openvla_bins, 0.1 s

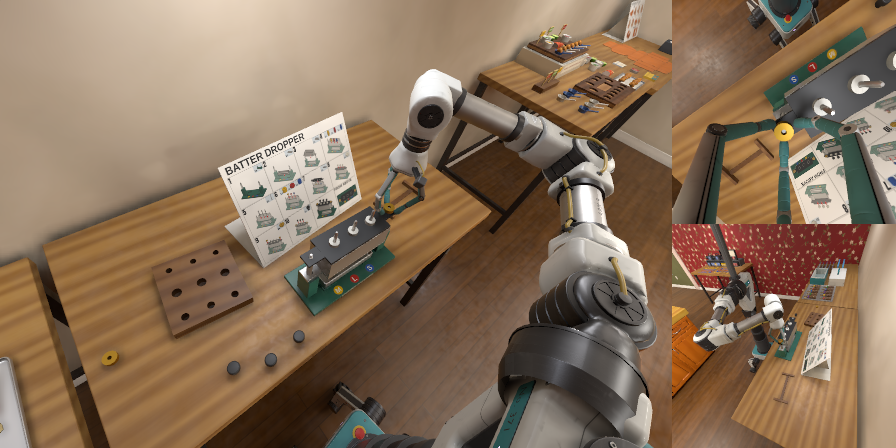R 140 -44 803, -14 62 77, -91 -39 15, 32, tips 0 -21 199, 20 12 199, -19 11 199. Base. Camera 1627, 13 -62 -78

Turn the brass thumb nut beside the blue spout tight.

128 128 128 128 130 131 36 128 130 128 126 127 128 128 128 128 128 128 128
